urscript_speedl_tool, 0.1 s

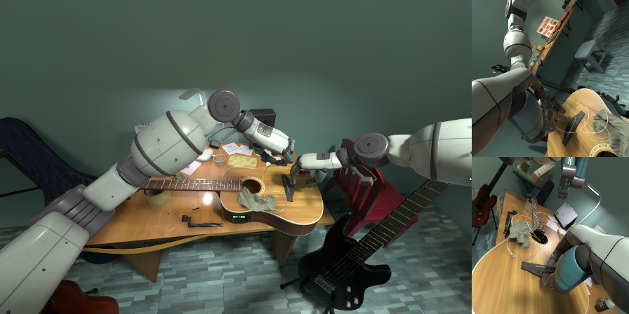R 241 497 439, -19 98 9, -89 -21 41, 7, tips 22 39 153, 24 77 154, 8 54 93. L 134 375 417, 33 92 22, -88 22 41, 0, tips 24 -49 134, 28 -66 135, 9 -55 81. Base. Head -6 40. Camera 637, 0 64 76, 100 0 0

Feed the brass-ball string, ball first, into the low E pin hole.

speedl(in_tool([0.000, 0.000, 0.000, 0.00, 0.00, 0.00]), a=5) # right
rq_move(240) # right
set_thumb([0.000, 0.000, 0.000]) # right
set_index([0.000, 0.000, 0.000]) # right
set_middle([0.000, 0.000, 0.000]) # right
speedl(in_tool([-0.046, -0.067, -0.133, -0.05, 0.26, -0.63]), a=5) # left
rq_move(255) # left
set_thumb([0.000, 0.000, 0.000]) # left
set_index([0.000, 0.000, 0.000]) # left
set_middle([0.000, 0.000, 0.000]) # left
set_base([0.000, 0.000, 0.00])
set_head([0.00, 0.00])
